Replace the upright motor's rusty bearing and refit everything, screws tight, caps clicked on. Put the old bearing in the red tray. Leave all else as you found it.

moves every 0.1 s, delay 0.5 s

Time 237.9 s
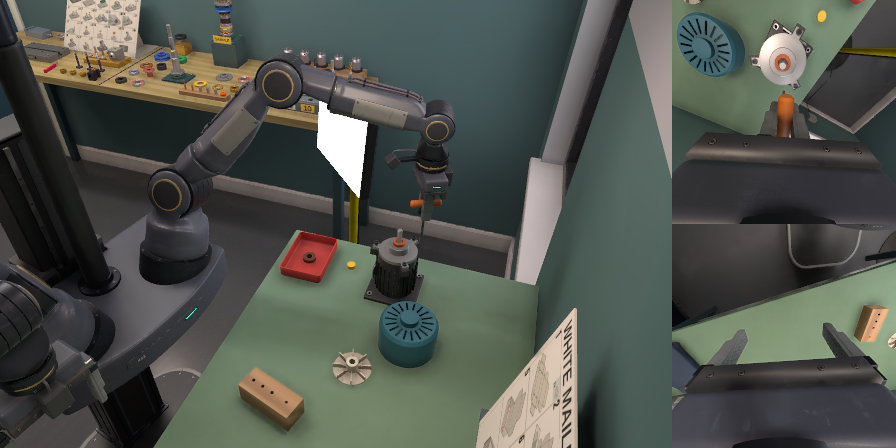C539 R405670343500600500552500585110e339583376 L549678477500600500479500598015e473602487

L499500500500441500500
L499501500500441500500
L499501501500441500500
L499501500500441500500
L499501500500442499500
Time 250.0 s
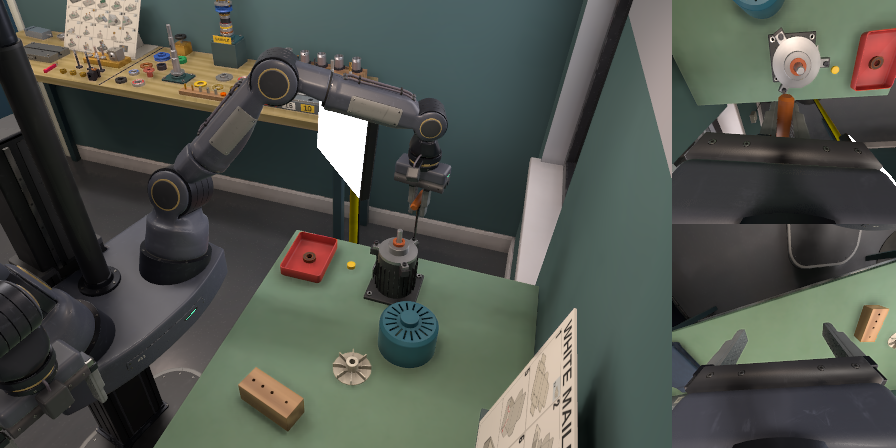C539 R405670343500600500552500585110e339583376 L546679481500600500404500527015e470600484

L499500501501445500500
L499503500500466500500
L499506500500486500500
L499505501
hold
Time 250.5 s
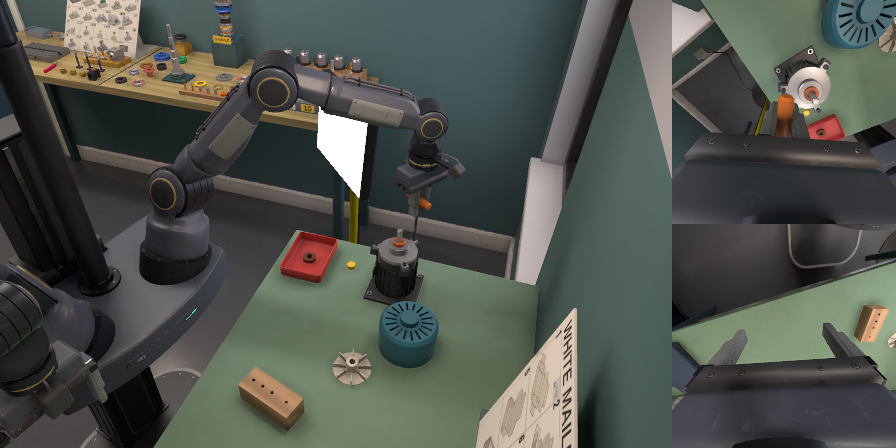C539 R405670343500600500552500585110e339583376 L546679481500600500434500425015e470600478

hold
L499501500500525500500
L499501500500550500500
L499501501499560500500
L499501501499561500500
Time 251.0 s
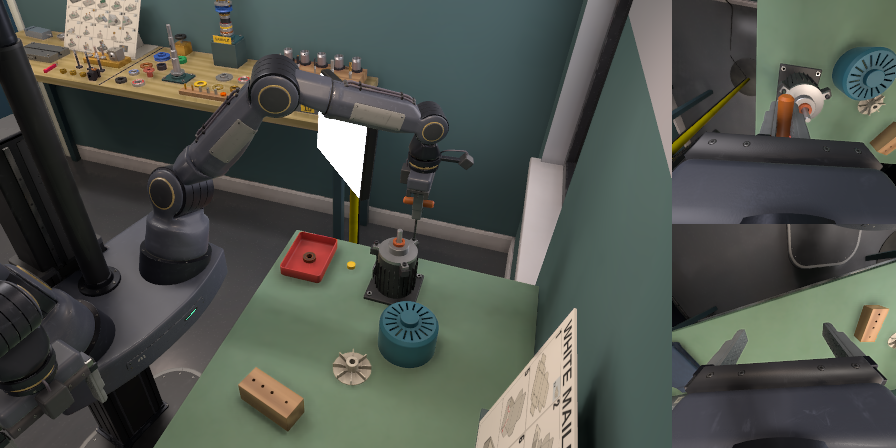C539 R405670343500600500552500585110e339583376 L546681481500600500471500404015e471600476

L499501501500560500500
L499501500500562500500
L499501501500562500500
L499501501500561500500
L499501501500561500500
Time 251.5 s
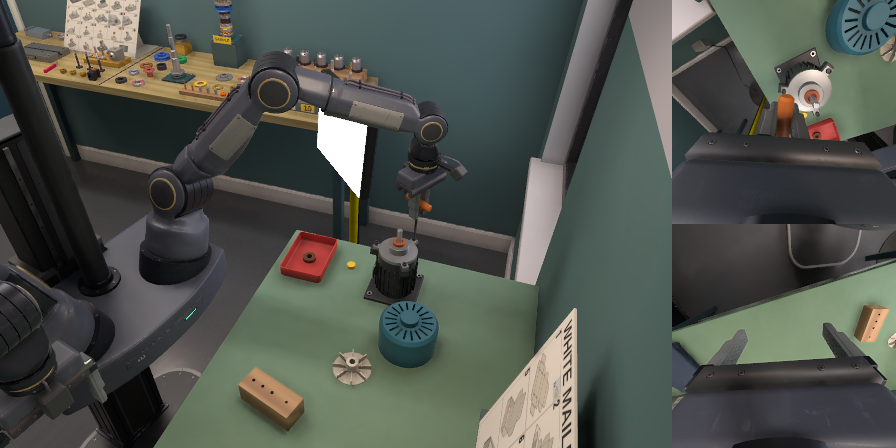C539 R405670343500600500552500585110e339583376 L546681481500600500418500443015e471600480

L499501501500560500500
L499501501499560500500
L499501500500562500500
L499501500500562500500
L500501500500562500500
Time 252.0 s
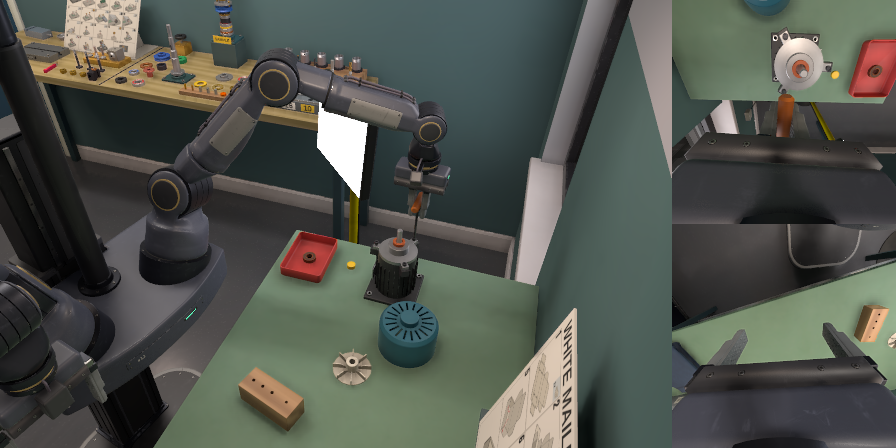C539 R405670343500600500552500585110e339583376 L546681481500600500419500559015e471600487

L500501500499561500500
L499501500500562500500
L499501500500561500500
L499501500500561500500
L499501500499562500500
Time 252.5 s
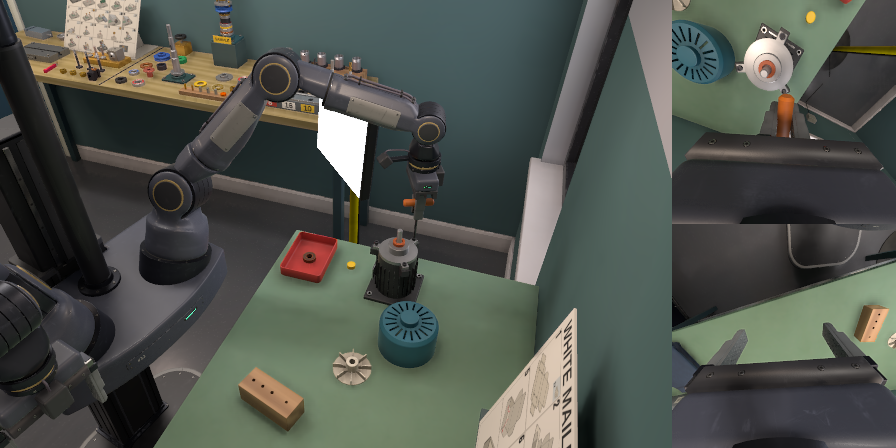C539 R405670343500600500552500585110e339583376 L546681481500600500504500600015e471601491

L499501500499561500500
L499501500499561500500
L499501500500561500500
L499501500500560500500
L498500500500557500500
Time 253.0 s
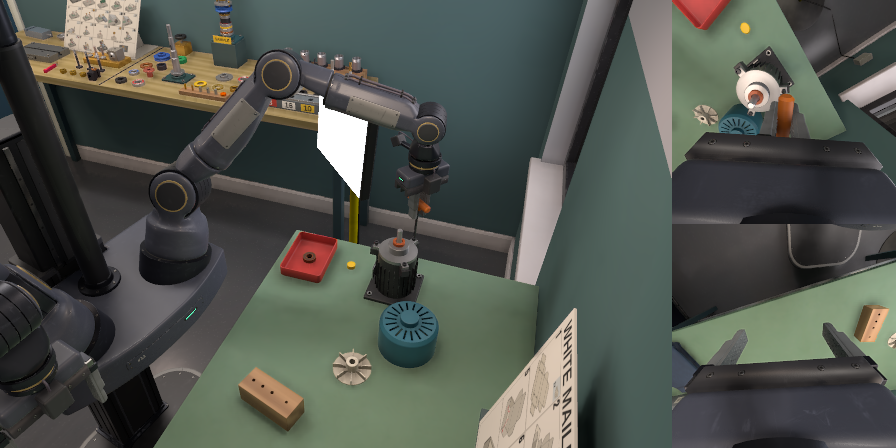C539 R405670343500600500552500585110e339583376 L546681481500600501596500529015e472603497

L498497500499537500500
L499494500499511500500
L499493500500478500500e500499500
L499496500500453500500
L499499500500442500500
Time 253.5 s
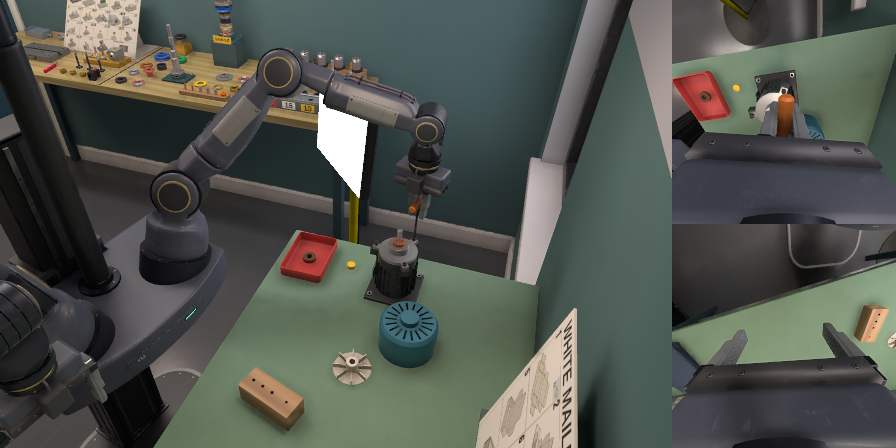C539 R405670343500600500552500585110e339583376 L546681481500600501571501430015e472605502

L499499500500441500500
L499498500501441500500
L499498500500440500500
L499499500500439500500
L498499501500439500500
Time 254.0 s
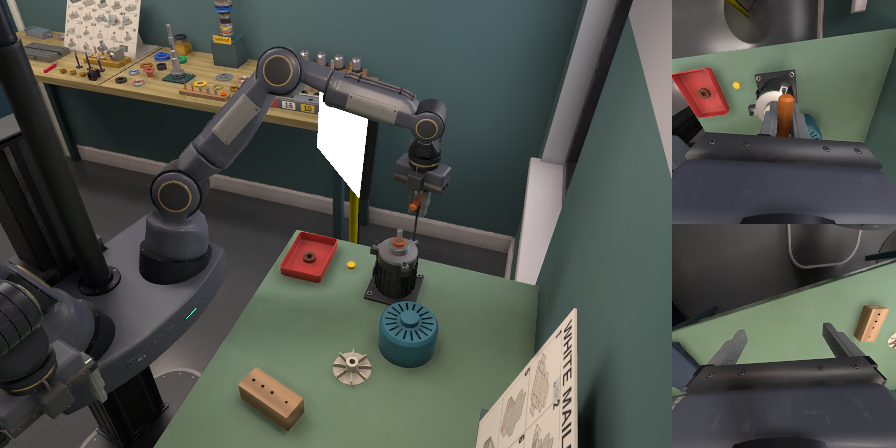C539 R405670343500600500552500585110e339583376 L546680481500600500595500468015e472604501

L499499501500441500500
L499499500500440500500
L499499500500440500500
L499499500500439500500
L499499500500439500500
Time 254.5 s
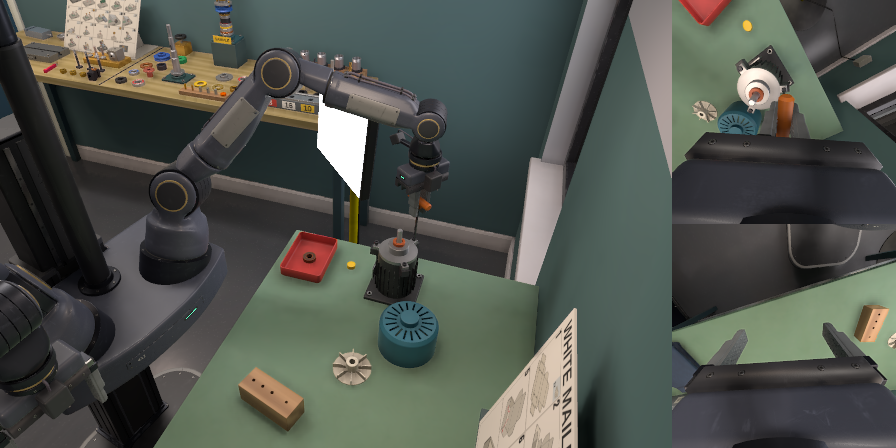C539 R405670343500600500552500585110e339583376 L546680481500600500572500570015e471602496

L499499500500440500500
L498499500500439500500
L498499500500440500500
L499499500500440500500
L499499501500440500500
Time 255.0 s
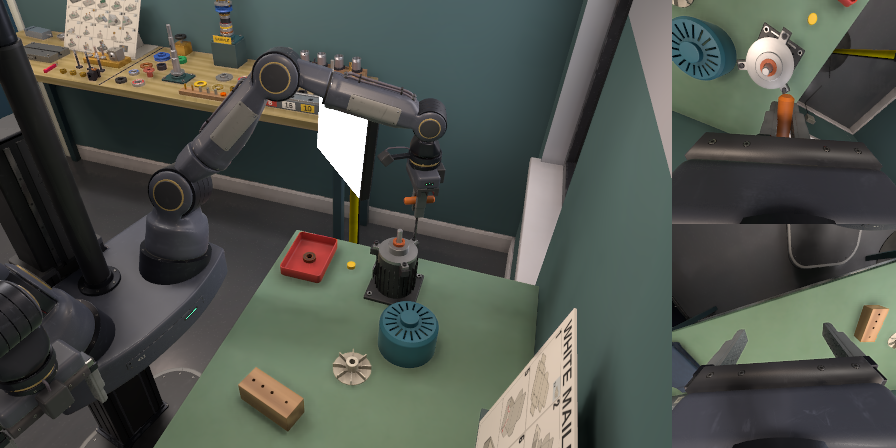C539 R405670343500600500552500585110e339583376 L546680481500600500469500595015e471601491

L499499501500439500500
L499499500500440500500
L499499500501440500500e500501491
L499499500501440500500
L499499500500440500500
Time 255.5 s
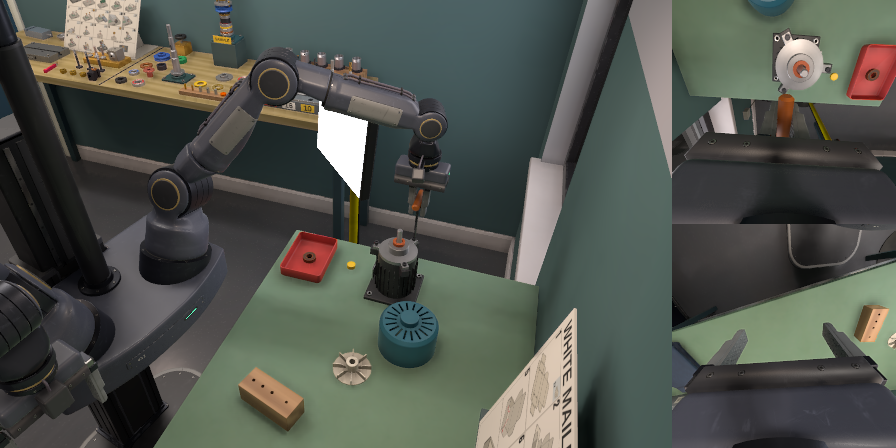C539 R405670343500600500552500585110e339583376 L546680481500600500401500514015e470600485

L499500500500444500500
L499503501500465500500
L498506500500487500500
L498505500
hold
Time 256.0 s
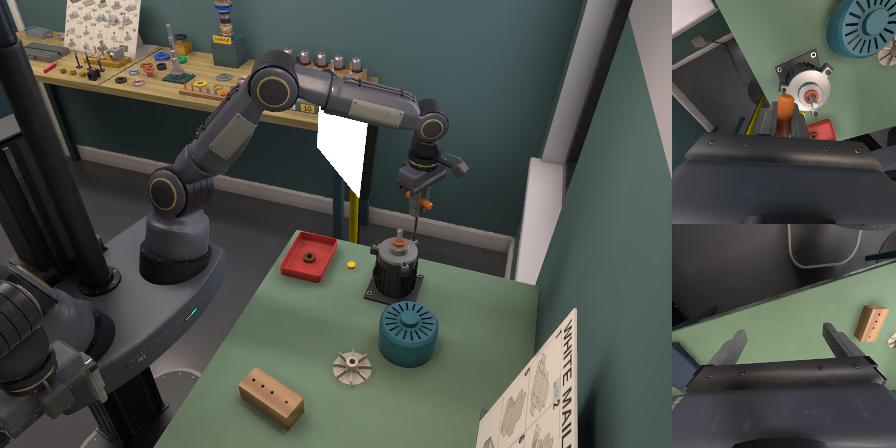C539 R405670343500600500552500585110e339583376 L546680481500600500444500417015e470600479

hold
L499501501500525500500
L499501501500550500500
L499501501500559500500
L499501501500561500500
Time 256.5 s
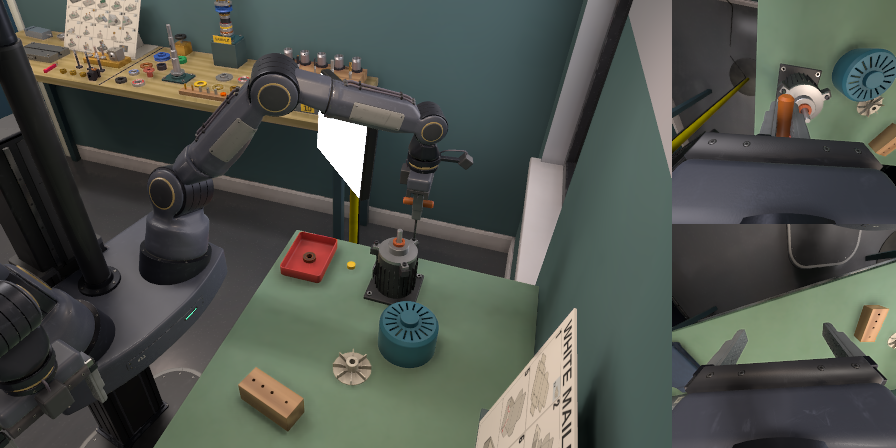C539 R405670343500600500552500585110e339583376 L546681481500600500472500404015e471600477

L499501501500560500500
L499501501500561500500
L499501501500560500500
L500501501500561500500
L500501500500561500500
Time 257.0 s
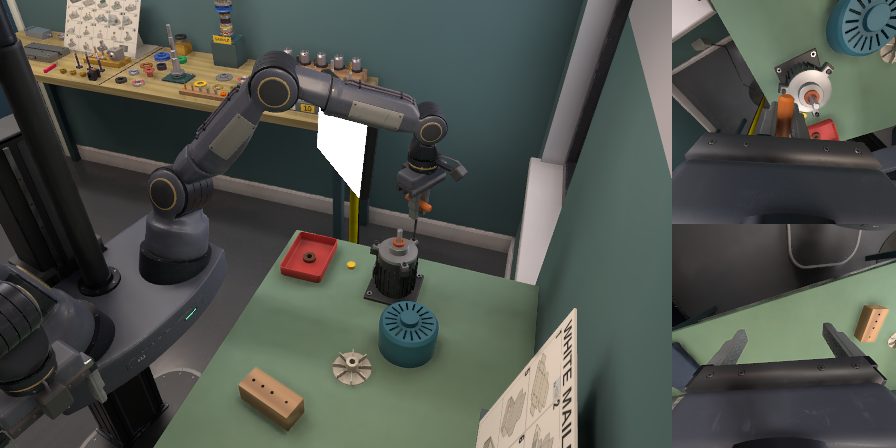C539 R405670343500600500552500585110e339583376 L546681481500600500418500442015e471600480

L500501500500561500500
L499501501499560500500
L499501501499562500500
L499501500500561500500
L499501500500561500500
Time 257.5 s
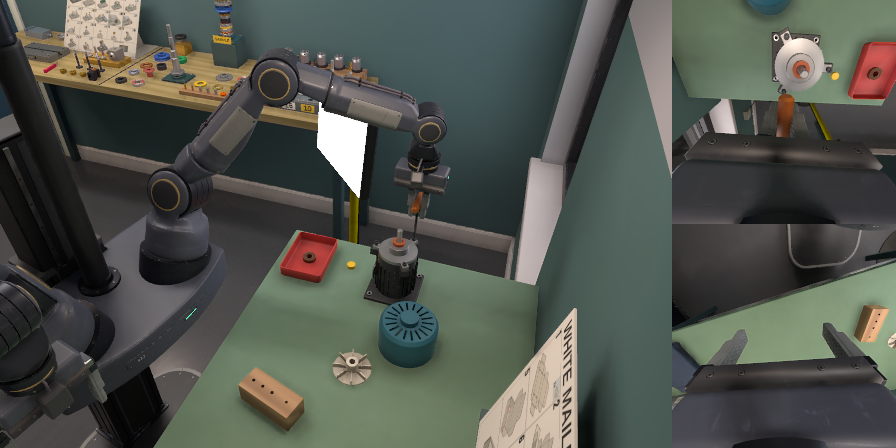C539 R405670343500600500552500585110e339583376 L546681481500600500418500557015e471601487

L499501500500561500500
L499501500499562500500
L499501500499562500500
L499501500500560500500
L499501500500562500500
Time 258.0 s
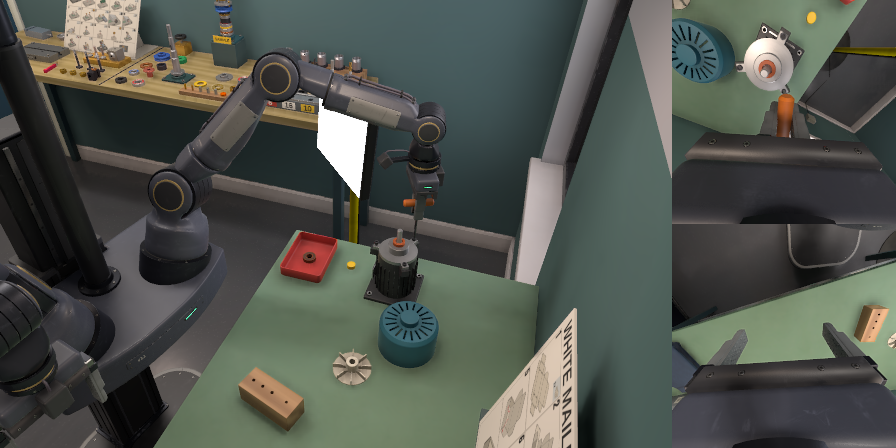C539 R405670343500600500552500585110e339583376 L546681481500600501513499599015e471602493

L499501500500562500500
L499501500499561500500
L499501500499561500500
L499501500500561500500
L499500500500556500500
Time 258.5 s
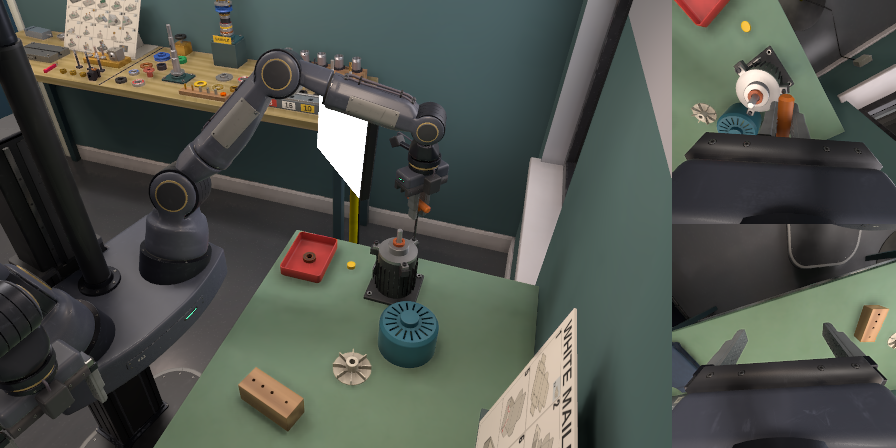C539 R405670343500600500552500585110e339583376 L546681481500600501595500532015e472603498

L499497500500537500500
L499494500499511500500
L499493500499478500500e499499501
L499495500500453500500
L499498500501443500500
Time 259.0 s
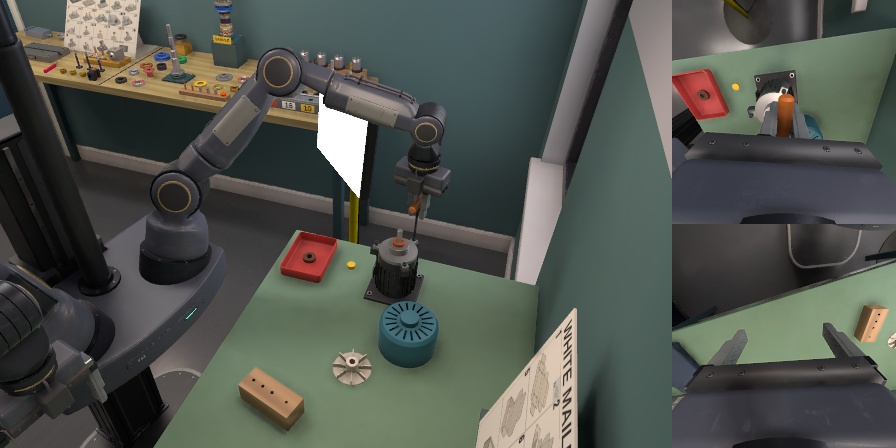C539 R405670343500600500552500585110e339583376 L546681481500600501572500431015e472605502

L499499500501441500500
L498499500500441500500
L499499501500440500500
L499499500500439500500
L499499500500441500500
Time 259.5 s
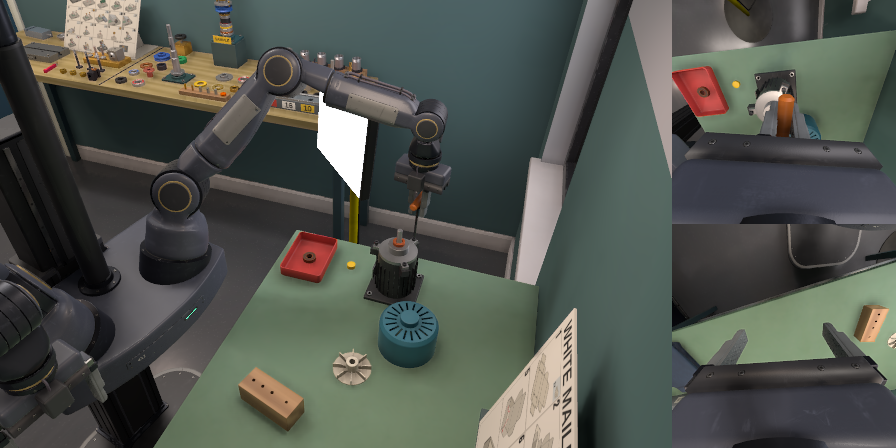C539 R405669343500600500552500585110e339583376 L546680481500600500591500459015e472605502

L499499500500441500500
L499499500500441500500
L499499500501440500500
L499499501501440500500
L499499501500440500500
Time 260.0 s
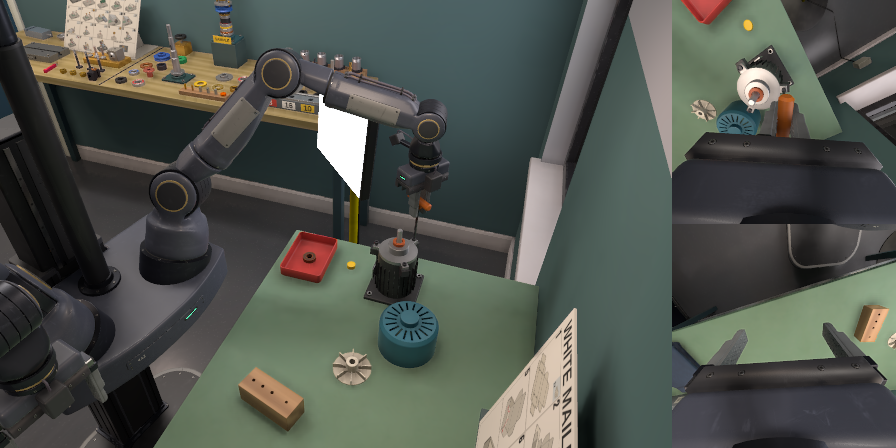C539 R405670343500600500552500585110e339583376 L546680481499600500577500564015e472603497

L498499500500441500500
L498499500500441500500
L499499500500440499500
L499499500500441499500
L499499500500439500500
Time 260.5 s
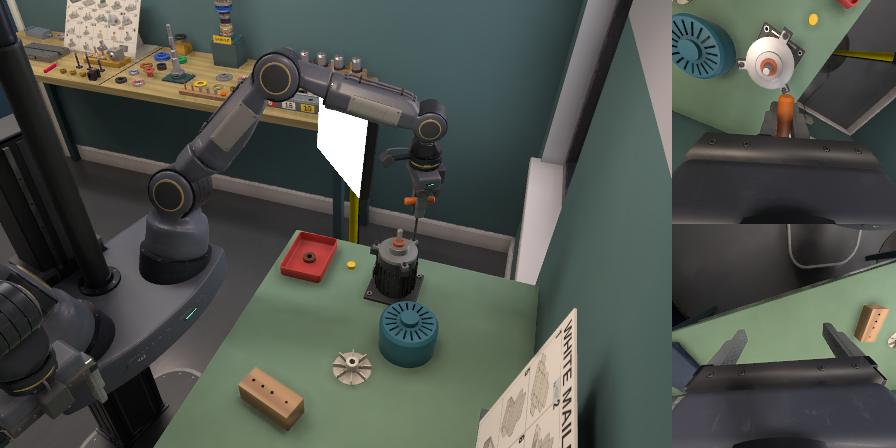C539 R405670343500600500552500585110e339583376 L546680482499600500466500594015e471601491

L499499500500440500500e501500492
L499499500500441500500
L498499501500440500500
L498499500500440500500
L499499500500440500500
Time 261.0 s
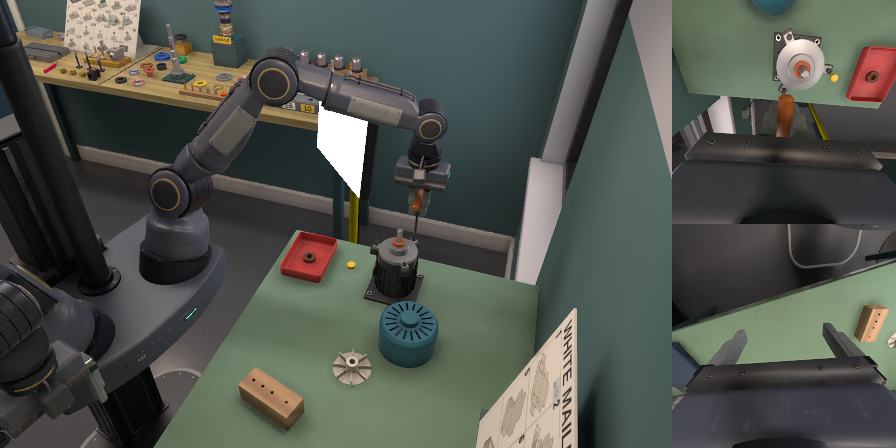C539 R405670343500600500552500585110e339583376 L546680481500600500403500523015e470600486

L499500500501445500500
L499503500501466500500
L499506500500487500500
L499505501
hold
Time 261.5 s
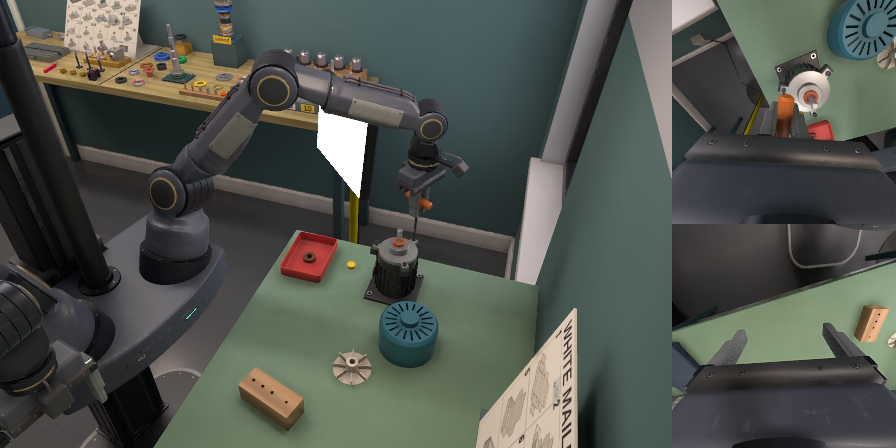C539 R405670343500600500552500585110e339583376 L546680481500600500437500422015e470600481

hold
L499501500500522500500
L499501500500543500500
L499501501500552500500
L499501501500552500500
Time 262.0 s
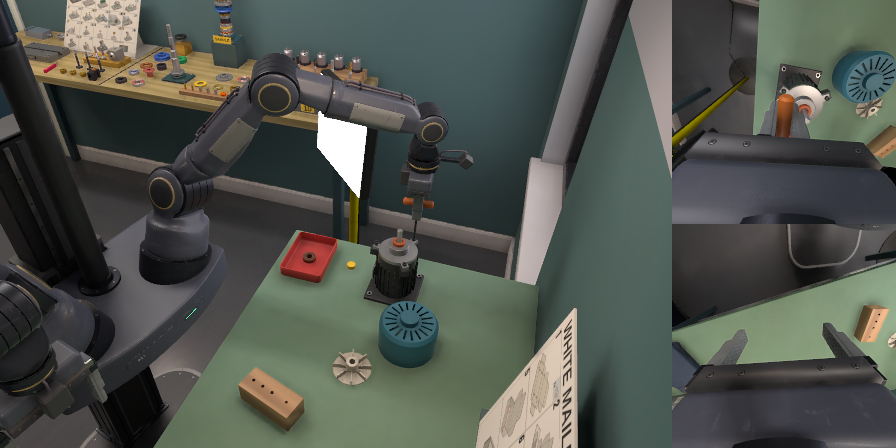C539 R405670343500600500552500585110e339583376 L546681481500600500475500403015e471600477

L499501501499552500500
L499501501499553500500
L499501501500553500500
L499501500500553500500
L499501500500552500500
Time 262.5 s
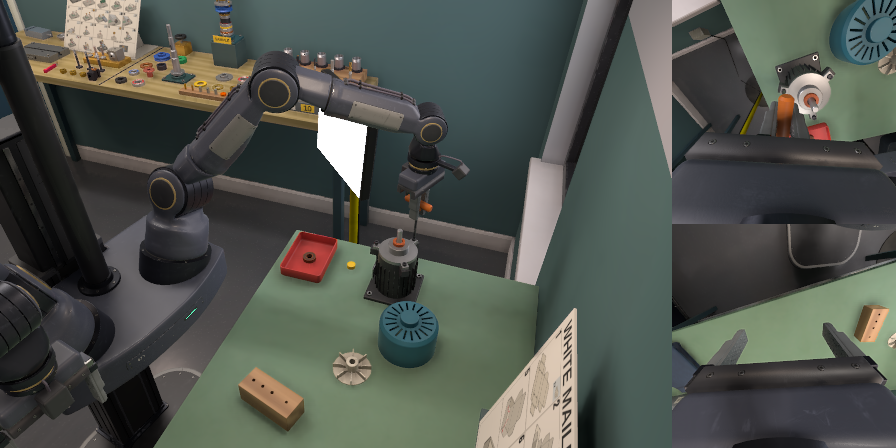C539 R405670343500600500552500585110e339583376 L546681481500600500420500440015e471600481

L499501500500552500500
L499501501499552500500
L500501501499553500500
L499501500500553500500
L499501500500552500500
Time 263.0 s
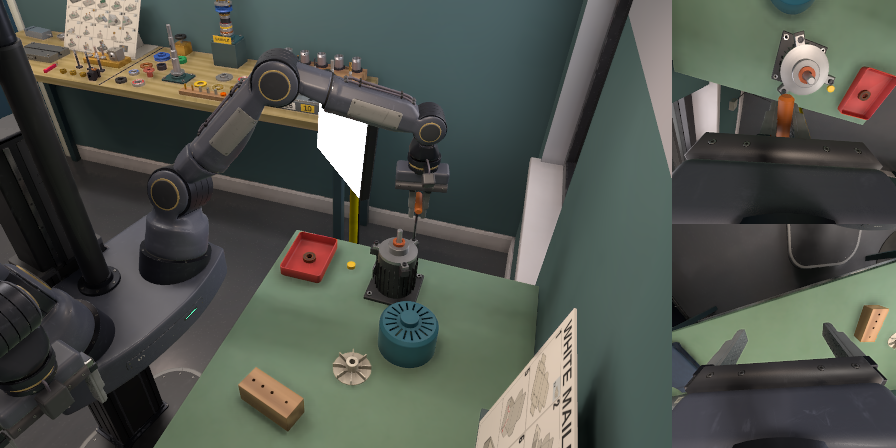C539 R405670343500600500552500585110e339583376 L546681481500600500403500522015e471600485

L499501500500552500500
L499501500499552500500
L499501500499552500500
L499501500500552500500
L499501500500552500500
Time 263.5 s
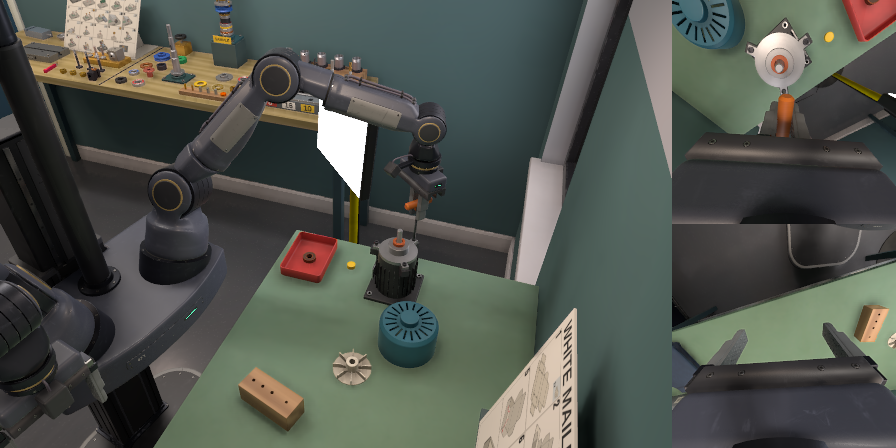C539 R405670343500600500552500585110e339583376 L546681481500600500471499596015e471601491

L499501500499553500500
L499501500499553500500
L499501500500550500500e502505511
L499501500500545500500
L499501500499539500500
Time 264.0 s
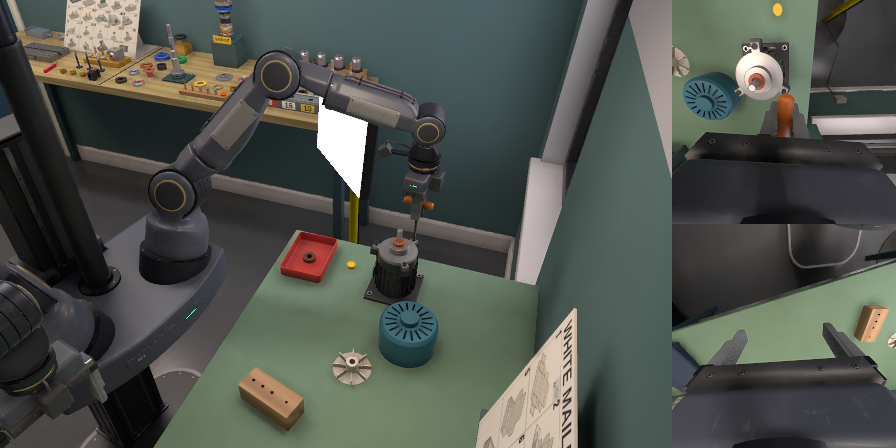C539 R405670343500600500552500585110e339583376 L546681481500600501560500580015e472602495

L499501500499536500500
L499501500500536500500
L499501500500537500500
L499501500500536500500
L499501500500536500500
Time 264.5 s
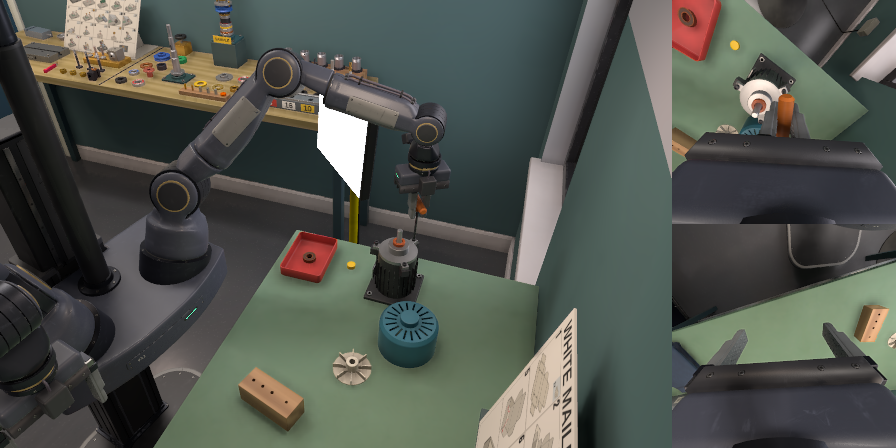C539 R405670343500600500552500585110e339583376 L546681481500600500600500507015e472604500

L499501500500536500500
L499501500500528500500
L499501500500519500500
L499499500500500500500
hold
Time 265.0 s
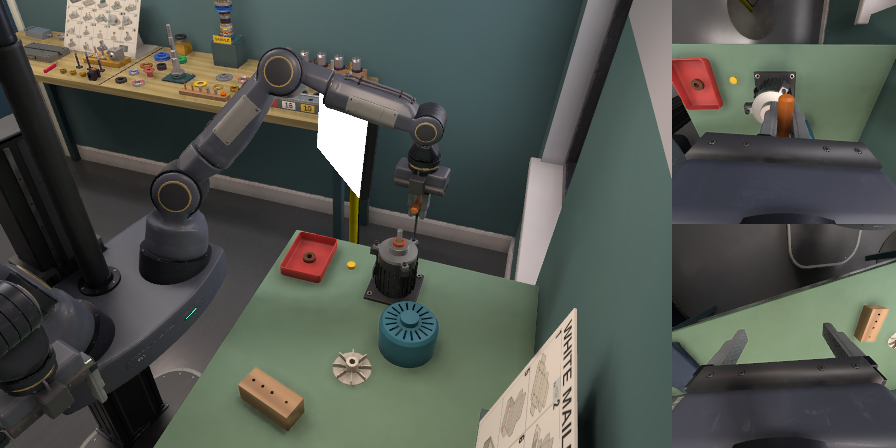C539 R405670343500600500552500585110e339583376 L546681481500600500585500447015e472605502

hold
hold
hold
L499498500
L499495500
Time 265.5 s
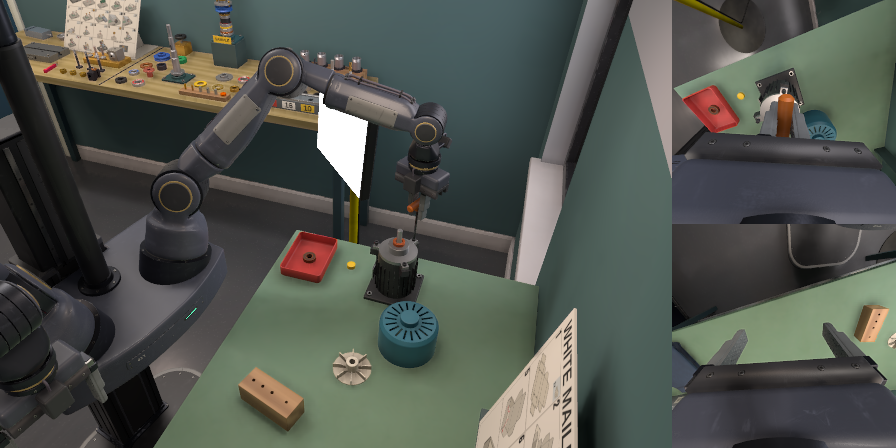C539 R405670343500600500552500585110e339583376 L546682481500600500573500432015e473606503

L498491501499496500500
L497490502499477499500
L495490503500456500500
L492493504500445500500
L490497507500444500500
L486499509500442500500
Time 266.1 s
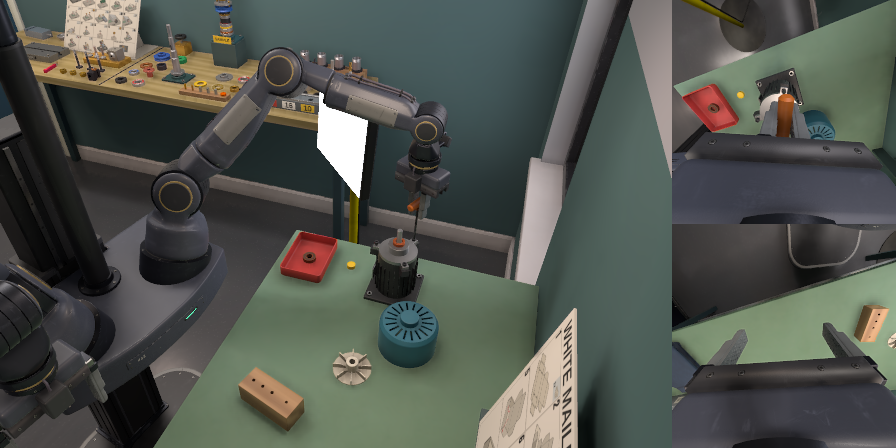C539 R405670343500600500552500585110e339583376 L546680481500600500574500433015e472605503

L483499507500442500500
L480499505500443501500
L478499502500444501500
L477499499501443500500
L478499495501442500500
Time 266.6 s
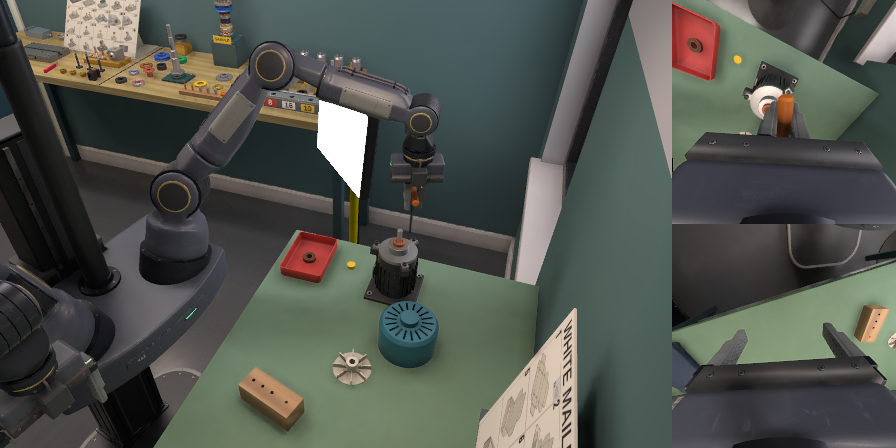C539 R405670343500600500552500585110e339583376 L542677484501600500598499521015e467600501

L479499492500442500500
L482499489500443500500
L486499488500443500500
L489499488500442500500
L492499490500444500500
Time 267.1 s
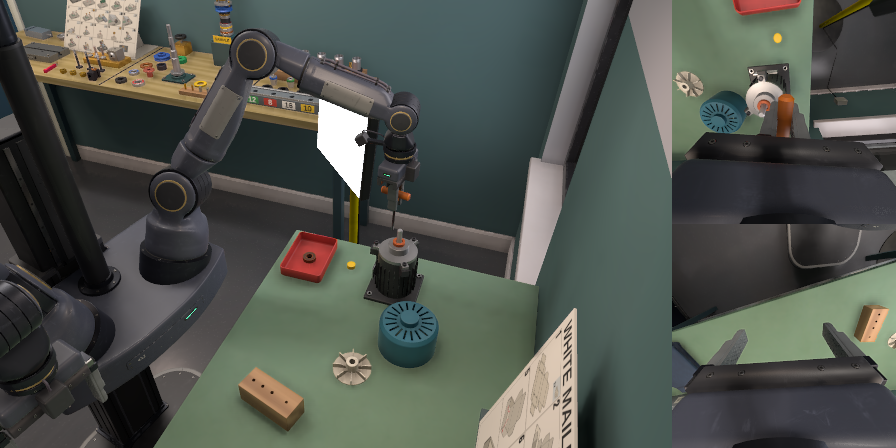C539 R405670343500600500552500585110e339583376 L531678485500600501529499596015e458593499

L494499492500442500500
L496499495500443500500
L498499498500443500500
L499500500500443499500e499499497
L499501501500443499500
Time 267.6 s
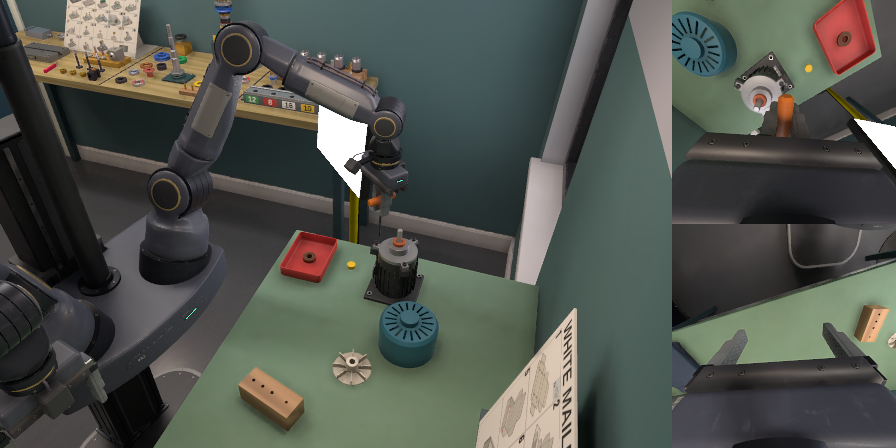C539 R405670343500600500552500585110e339583376 L524678479500600501430499572015e454589495

L499501501500443500500
L499501500500443500500
L499501500500442500500
L498501500500448500500
L499500500500467500500
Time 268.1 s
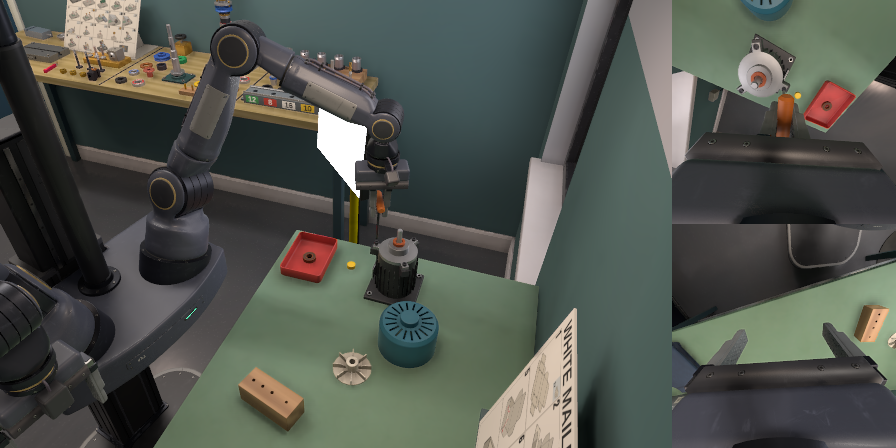C539 R405670343500600500552500585110e339583376 L523678477500600500401500485015e453588493

L499500500500487499500
hold
L499499501500500500500
hold
hold
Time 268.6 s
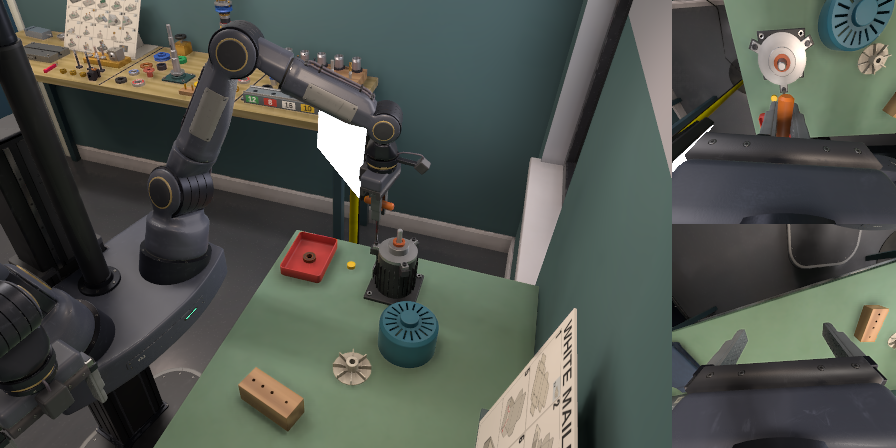C539 R405670343500600500552500585110e339583376 L523679477499600499459499409015e453588489

L499500500
L499502500501500500500
L499504500
L499505500
L499503501
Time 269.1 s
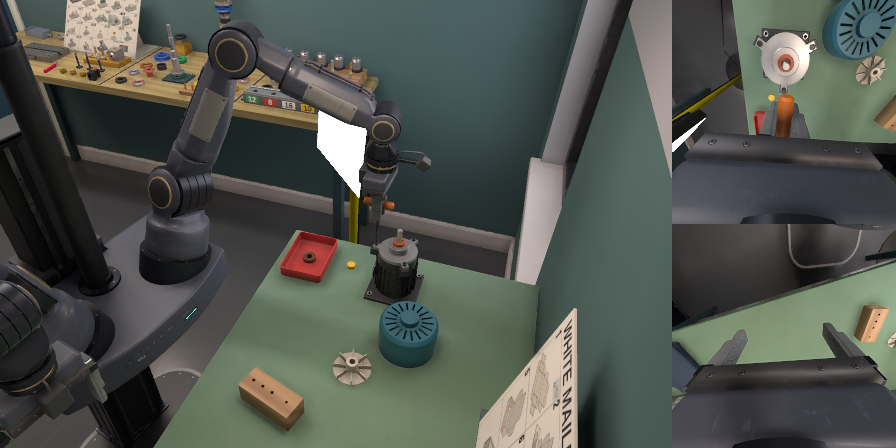C539 R405670343500600500552500585110e339583376 L523679477500600499463499407015e453588488

hold
hold
L499501500500524500500
L499501500500549500500
L499501501499559500500
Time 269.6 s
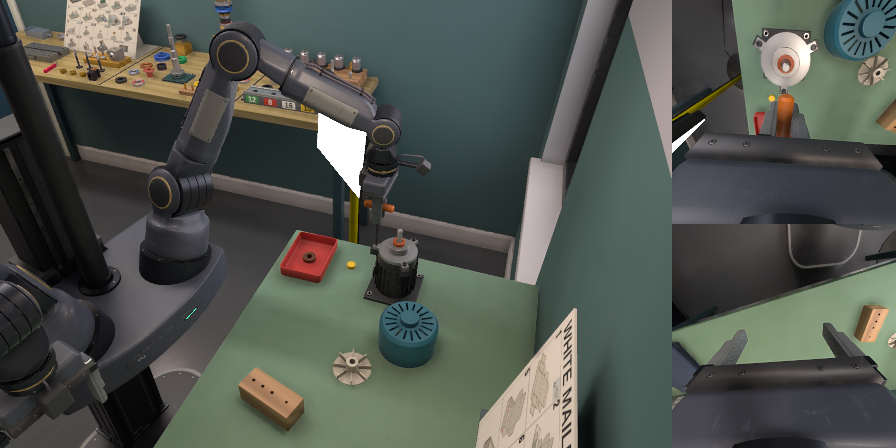C539 R405670343500600500552500585110e339583376 L523680477500600500463500407015e454588488

L499501501499560500500
L499501501500560500500
L499501500500560500500
L500501501499560500500
L500501501499561500500
L500501500500561499500
